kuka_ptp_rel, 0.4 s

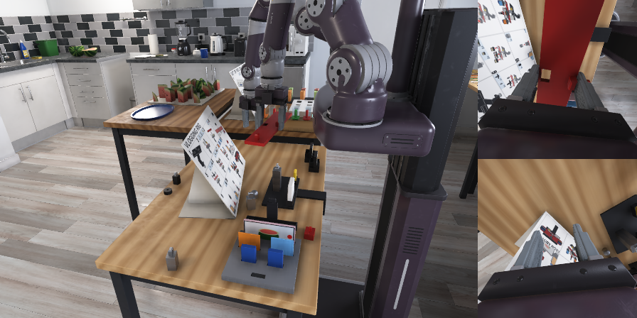R joints 14 56 -10 123 2 11 -83, 407 -277 181, 0 1 -100, -92 40 0, 52. L joints -45 34 -6 133 -2 18 128, 286 -35 276, 1 0 -100, -99 15 -1, 60. Torso joints 807. Base. Camera 124 898 607, 25 -86 -43, -96 -27 -3

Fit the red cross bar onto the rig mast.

R: PTP_REL {A1 -0.12, A2 0.02, A3 -0.01, A4 -0.03, A5 -0.19, A6 0.02, A7 0.30}
L: PTP_REL {A1 -7.59, A2 13.96, A3 5.79, A4 -7.42, A5 2.44, A6 -12.54, A7 10.93}
L: GRIP(49.7)
